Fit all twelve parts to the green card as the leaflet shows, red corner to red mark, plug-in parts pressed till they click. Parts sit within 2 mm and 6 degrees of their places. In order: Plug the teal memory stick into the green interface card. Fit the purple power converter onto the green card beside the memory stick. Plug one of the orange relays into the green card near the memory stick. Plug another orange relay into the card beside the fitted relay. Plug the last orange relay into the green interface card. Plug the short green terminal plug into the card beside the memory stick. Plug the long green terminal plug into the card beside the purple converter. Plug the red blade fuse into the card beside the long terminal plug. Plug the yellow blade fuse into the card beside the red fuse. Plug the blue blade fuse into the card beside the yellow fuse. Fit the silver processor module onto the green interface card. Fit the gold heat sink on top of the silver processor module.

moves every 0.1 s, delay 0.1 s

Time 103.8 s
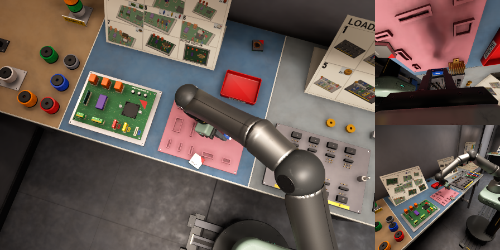C575 R533749307555579473544500590028e558661266

R490492500503499509500
R478485501505498519500
R469485501506499522500
R461493503506499522500
R457498502507499521500e514494499
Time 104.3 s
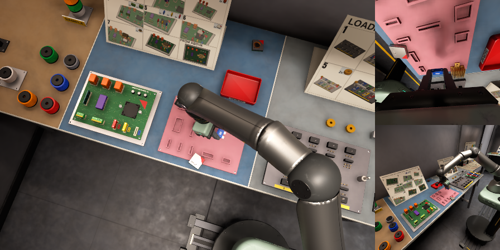C575 R525745307536591480542504591028e564654263

R457499502508499521500e517498502
R457500502507499522500e519501505
R456500502507499522500e516503505
R457500502508500521500
R457500502508500521500
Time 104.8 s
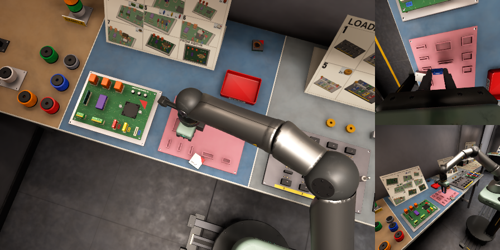C575 R501744308497600493537507592028e572653264

R456499503508499522500
R457499503509499522500
R457498502509499521500
R457498502509499521500
R458501503509500521500
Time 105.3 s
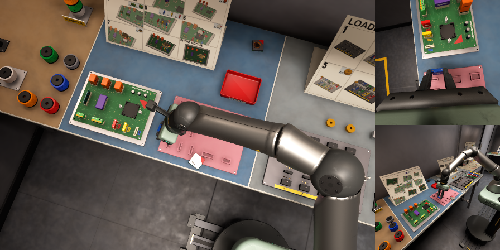C575 R476743309459591508533506594028e575655266

R460503502510500521500
R468508502510499520500
R479511501509499519500
R490513501506499512500
R497514500
